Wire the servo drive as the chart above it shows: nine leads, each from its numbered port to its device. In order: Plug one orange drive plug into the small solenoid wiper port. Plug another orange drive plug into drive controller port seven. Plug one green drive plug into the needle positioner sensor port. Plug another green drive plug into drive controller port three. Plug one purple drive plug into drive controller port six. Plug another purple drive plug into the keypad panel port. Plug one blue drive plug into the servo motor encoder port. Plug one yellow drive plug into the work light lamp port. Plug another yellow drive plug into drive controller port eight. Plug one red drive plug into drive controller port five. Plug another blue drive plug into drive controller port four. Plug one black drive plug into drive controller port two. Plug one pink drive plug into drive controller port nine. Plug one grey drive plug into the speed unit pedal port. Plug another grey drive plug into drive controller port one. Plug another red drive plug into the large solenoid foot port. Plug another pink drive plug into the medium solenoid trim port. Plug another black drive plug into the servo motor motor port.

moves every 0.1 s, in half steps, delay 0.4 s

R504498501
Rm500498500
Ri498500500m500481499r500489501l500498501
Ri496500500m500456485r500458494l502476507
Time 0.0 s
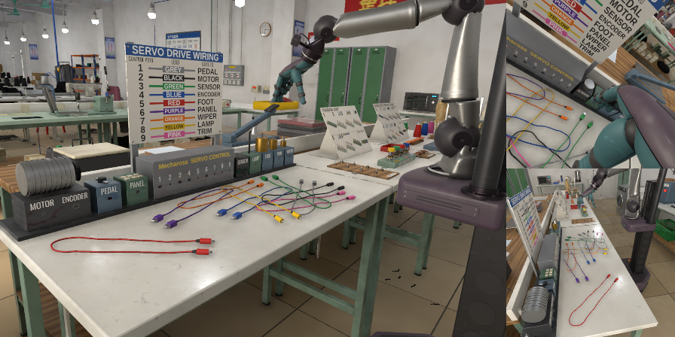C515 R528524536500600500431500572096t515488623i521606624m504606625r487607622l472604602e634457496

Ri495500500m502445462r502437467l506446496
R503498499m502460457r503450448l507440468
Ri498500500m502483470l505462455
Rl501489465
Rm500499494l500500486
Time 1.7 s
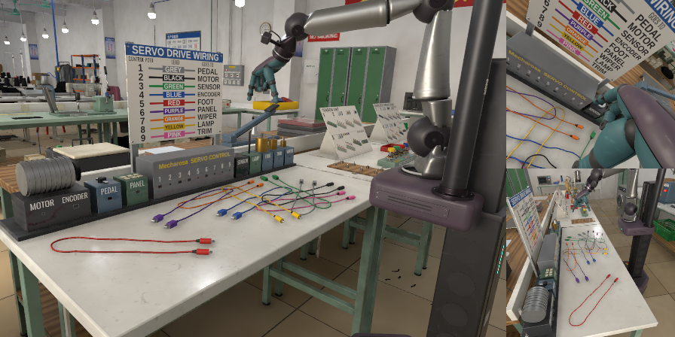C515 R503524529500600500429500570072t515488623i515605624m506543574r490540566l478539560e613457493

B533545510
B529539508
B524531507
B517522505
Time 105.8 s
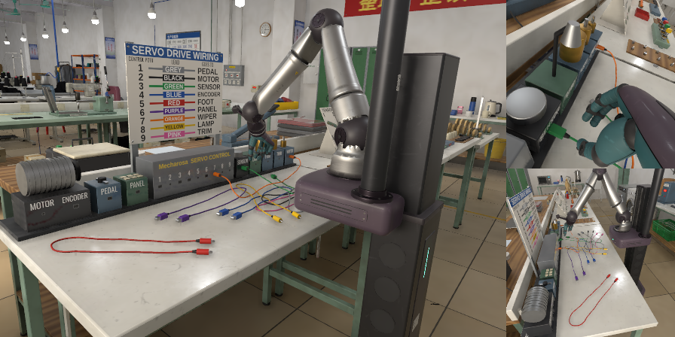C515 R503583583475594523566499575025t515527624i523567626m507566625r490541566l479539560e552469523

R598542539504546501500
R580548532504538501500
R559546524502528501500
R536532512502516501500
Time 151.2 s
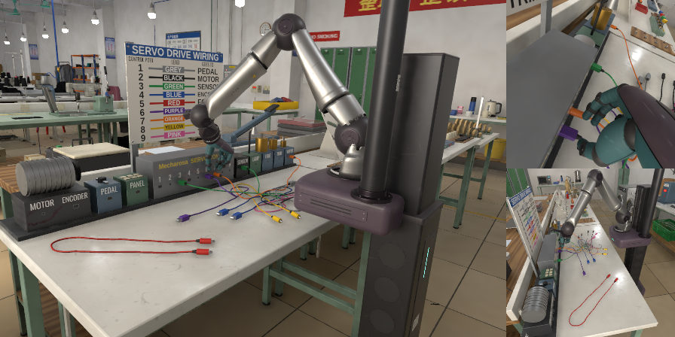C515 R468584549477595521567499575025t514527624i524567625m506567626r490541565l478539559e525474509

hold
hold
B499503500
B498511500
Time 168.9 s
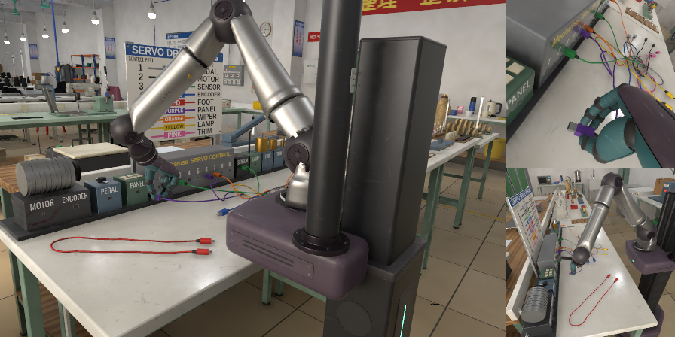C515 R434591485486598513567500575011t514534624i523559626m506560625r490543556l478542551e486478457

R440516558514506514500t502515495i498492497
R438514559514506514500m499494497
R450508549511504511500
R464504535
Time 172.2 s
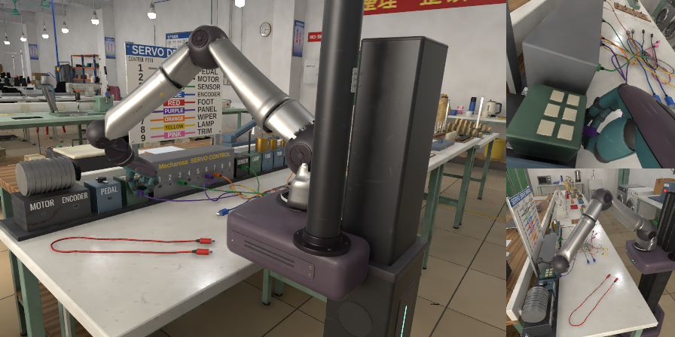C515 R416594501483595526580498560010t511535624i524558625m505561625r490543556l478542551e473492461

R500500504501482503500
R506500500501476503500
R510500497501474503500
hold
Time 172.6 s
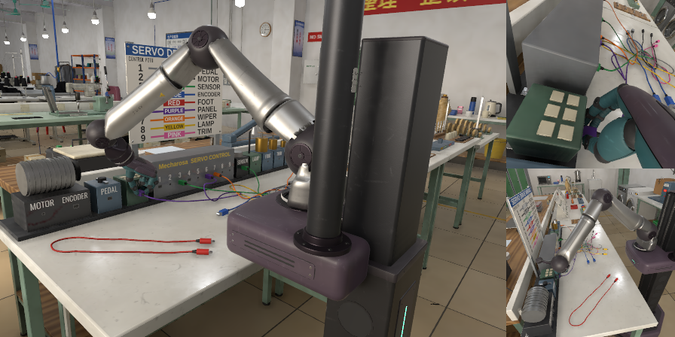C515 R416594501483595526580498560009t510535623i524558625m506561625r490543556l478542551e473492462

hold
Rt505531486m499486494
R504498500500498500500
hold
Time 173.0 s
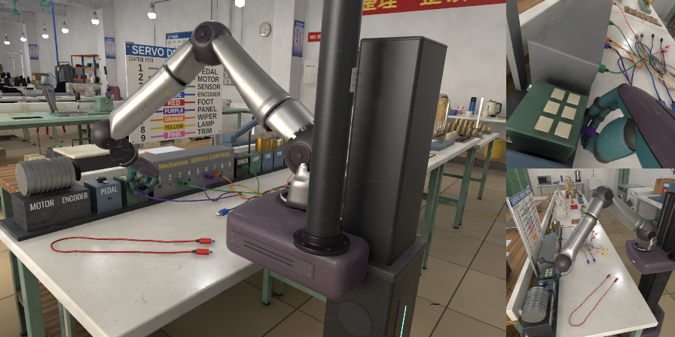C515 R416594501479595524573499568010t512535624i524558625m506561625r490543556l478542551e475489461

Rt503530486m499487494
R503498499
R502498501
R499498502t501516495i498492497m499493497
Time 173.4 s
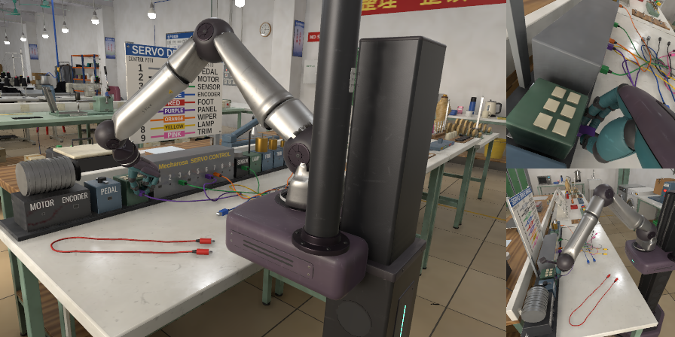C515 R417594501478595523570499571010t513535624i525558625m507560625r490543556l478542551e476488461

Rt501500500i500500501m499500500
Rt500498500i500502500m500502500
Rt500496500i500504500m500504500
Rt501494500i500508499m500506500r500499502l500499501
R502500501i500508499r500498506l501498505
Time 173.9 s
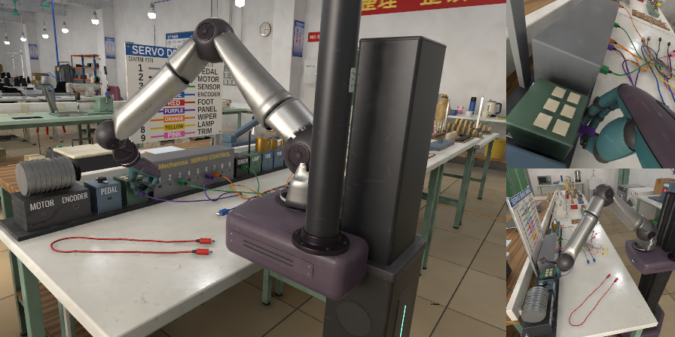C515 R417594501478595523570499571010t513534624i525558625m507560625r490543556l478542551e476488461

Rt502497500i500507500m500501500r500499504l500499503
Ri499505500r500499503l501498505
R504490500i499501500r500499505l500500503
R508474497i500498500
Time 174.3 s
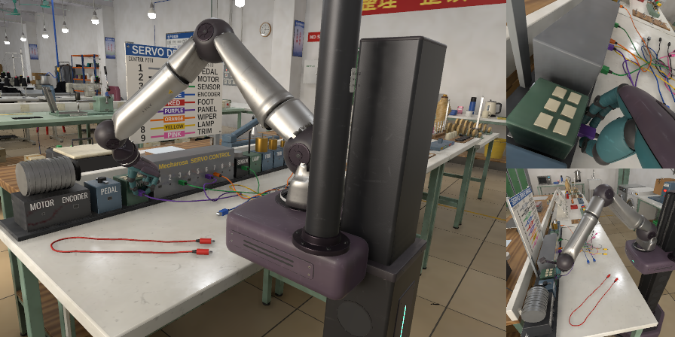C515 R416594501478595523570499571019t513530624i524562625m507565625r490542556l478542551e476488461

R518458488499498502500r500500504l500500502
R532448474501494503500
R542450465501492503500
R548456461501490503500l501500501
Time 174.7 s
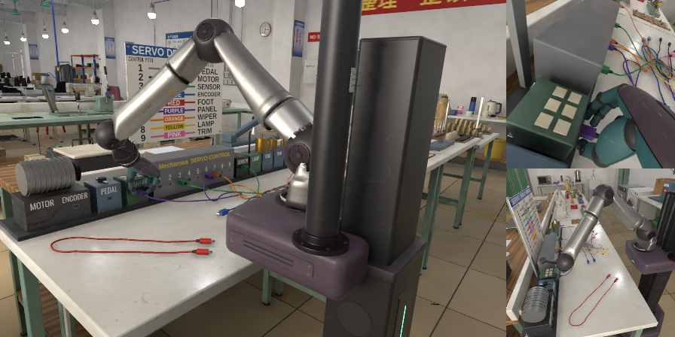C515 R417594501478595523570499571026t515527624i523569625m507566625r490540563l478540557e477487461

R540468469501492503500
R527482481l500499501
hold
hold
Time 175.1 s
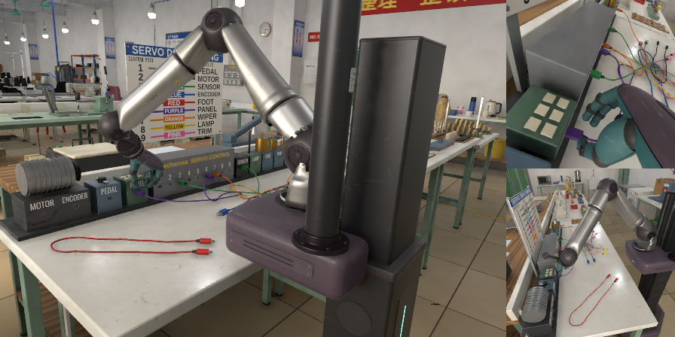C515 R420587498476594523568499573025t515527624i524567625m507566625r490540566l478540559e482481459

hold
hold
R523502503498484499500m500501500l501500500
R544506509498466499500
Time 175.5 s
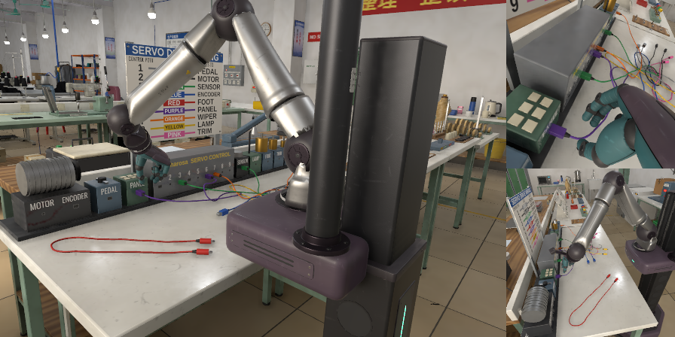C515 R425583494475594523566500575025t515527624i524567625m507566625r490540566l478539560e487476456

R572508514497444497500
R590510517498432495500
R601510517499422493500
R604510516499418493500
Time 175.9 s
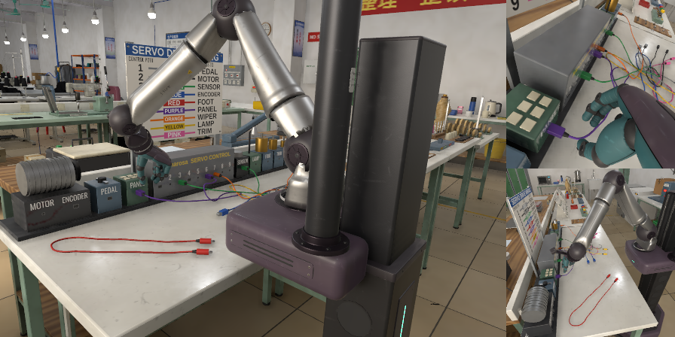C515 R427583494473594520560500580025t515527624i524567625m507567625r490540566l479539560e490474455

R604510516497418492500
R603508513497420492500
R595508510499426493500
R588508507500434494500
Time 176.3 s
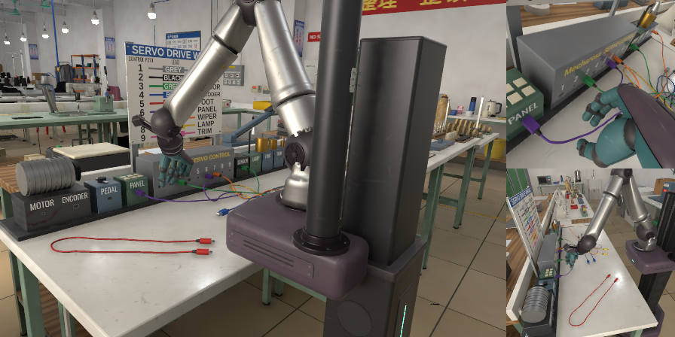C515 R440585497471595510528499596025t515527624i524567625m507567625r490540566l479539560e501468454

R579508506500438494500
R574508508500440494500
R572508509502442494500e620518546
R574510510502442494500e634530547
